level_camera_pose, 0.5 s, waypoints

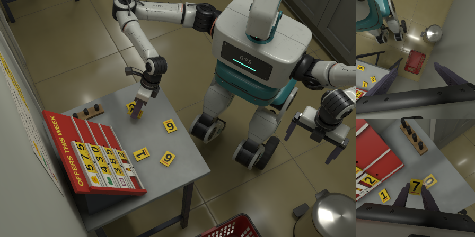R -135 1406 828, -33 93 -16, 24 24 94, 39. L 426 1153 554, 0 100 0, 83 0 -56, 128. Camera 1464, 2 87 49, 100 -2 0
R466852457467593484524524594039 L607788388500600500583500444128

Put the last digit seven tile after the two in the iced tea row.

R457849436437571468470516594029
